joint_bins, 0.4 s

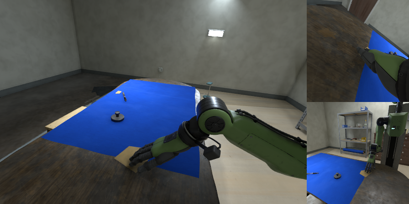R joints -9 2 122 -82 4, 403 -166 585, -11 0 -99, 99 -5 -11, 30, tips 56 104 75, 27 143 97, 4 153 102, -17 145 97. Torso joints 505. Camera 393 124 939, 18 -89 -42, -97 -23 7

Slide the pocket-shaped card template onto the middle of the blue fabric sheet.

128 129 126 130 130 79 128 128 128 128 128 128 128 128 128 128 128 128 128
